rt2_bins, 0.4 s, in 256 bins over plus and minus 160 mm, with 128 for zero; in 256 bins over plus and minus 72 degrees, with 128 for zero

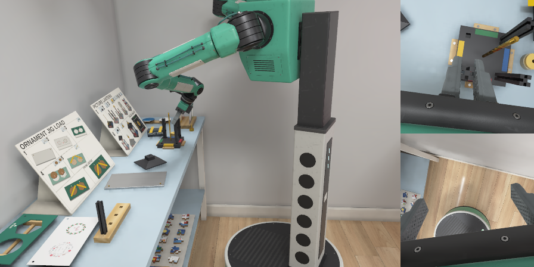R 229 -548 465, 30 -20 -93, -66 -75 -6, 110. L 555 78 141, 49 23 -84, 43 -90 0, 15. Base. Camera -455 1359 637, 52 -78 -33, -84 -54 -5

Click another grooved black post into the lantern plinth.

0 128 128 128 128 128 128 0 130 127 123 128 128 128 254 128 128 128
